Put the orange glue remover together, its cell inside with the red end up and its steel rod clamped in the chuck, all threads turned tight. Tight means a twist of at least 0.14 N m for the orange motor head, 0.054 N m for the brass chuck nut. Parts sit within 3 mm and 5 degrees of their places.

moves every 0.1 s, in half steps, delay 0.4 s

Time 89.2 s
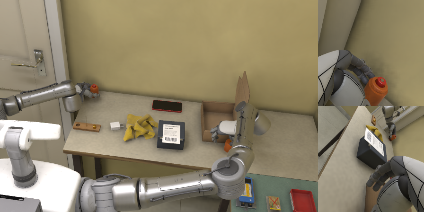C540 R589784534511594534407497537051t513517634i525584635m507585635r489544571e566726436 L435799629565550557566500425057t513486634i525413635m506413635r489457571e343763539

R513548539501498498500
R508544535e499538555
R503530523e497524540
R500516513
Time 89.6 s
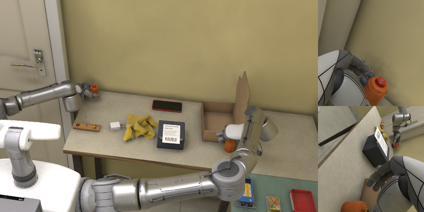C540 R595787536512587548403500525051t513517634i525584635m507585635r489544571e567730439 L434798629565550558566500425057t513486634i525413635m506413635r489457571e343763539

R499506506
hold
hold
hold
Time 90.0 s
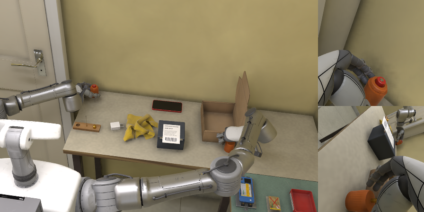C540 R597796543512587548403500525051t513517634i525584635m507585635r489544571e566736447 L435799629565550557566500425057t513486634i525413635m506413635r489457571e343763539

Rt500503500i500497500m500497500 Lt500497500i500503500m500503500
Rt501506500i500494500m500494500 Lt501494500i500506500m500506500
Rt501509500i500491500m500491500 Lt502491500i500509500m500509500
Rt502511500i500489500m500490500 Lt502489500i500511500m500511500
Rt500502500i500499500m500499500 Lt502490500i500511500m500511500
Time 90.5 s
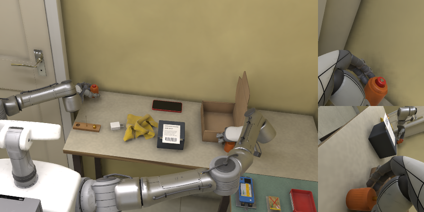C540 R597796544513587548403500525050t513517634i525584635m507584635r489544571e566736447 L435799629565550558566500425056t513486634i525413635m506413635r489457571e343763539

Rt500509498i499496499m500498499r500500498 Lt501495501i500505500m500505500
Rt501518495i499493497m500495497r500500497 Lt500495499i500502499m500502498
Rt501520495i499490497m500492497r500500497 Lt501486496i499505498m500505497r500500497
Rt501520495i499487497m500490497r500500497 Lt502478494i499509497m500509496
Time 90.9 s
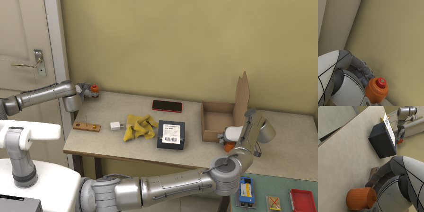C540 R597796544513587548403500525037t514523634i526577636m507576636r489544571e566736447 L435799629565550558566500425037t514477634i526424636m506424636r489457571e343763539

Rt501519495r500500497 Lt502479495r500500497
Rt501515497i499490498m499493498r500500497 Lt502479495i499511498m500512497r500500497
Rt501514497r500500497 Lt502479495r500500497
Rt501514497r500501497 Lt502479495r500500497
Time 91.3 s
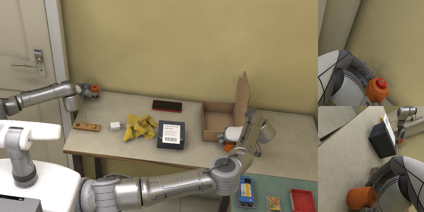C540 R598796544513587548403500525035t515526634i526577635m507576635r489544568e566736447 L435799629565550557566500425036t514476634i526424635m507424635r489457569e343763539

Rt501514497r500501497 Lt502479495r500499497
Rt501514497r500501497 Lt502479494r500499497
R495492496t501514497r500501498 L499496497t502479494r500499497
R494478489t501514497 L499492497t502479494
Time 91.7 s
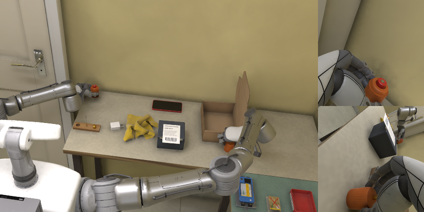C540 R597796544513587548403500525035t514525634i526577635m506575635r489544564e566736447 L435799629565550557566500425035t514476634i526425635m507424636r489457566e343763539

R491458482t501514497m500494499r500502499 L497486497t502479495r500499498
R484438477t500514497 L496480494500502500500t502479495
R475424478t500514497 L497482488500504500500t502479495r500498499
R464410479t501515497m500494498 L497488479500510500500t502479495
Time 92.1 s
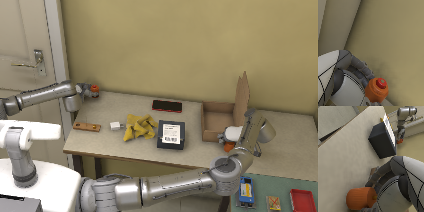C540 R597796543513587548403500525035t514525634i526577635m506575635r489545561e566736447 L435799629565550557566500425035t514476634i526425635m507424636r489455562e343763539

R450406484t501518496i498489498m500493497 L496494470500514500500t502479495
R431416492502496501500t501520495i498488498m500491497 L494498464500518500500t502478495
R413438506502494501500t501521495 L495498458500520500500t502478495
R400466520499494502500t501521494 L495498454500522500500t502478495m499511496
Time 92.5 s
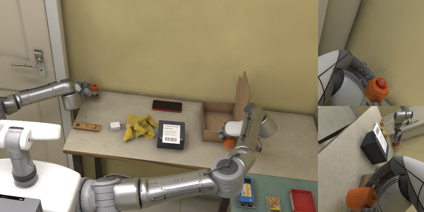C540 R593780539513587548403501525035t514525634i526577635m507576635r489547560e566727438 L435796627567550555564500423035t514476634i526425635m507424636r489453560e340761539

R394486530499492502500t501521495 L498498451498524499500t502478495
R390494533502492501500t501521495e501500518 L497498450498526499500t502478494
R392496534502492501500t501521495e501502522 L495496454500526500500t502478494
R391496531502492501500t501521495 L491496458501526498500t502478494
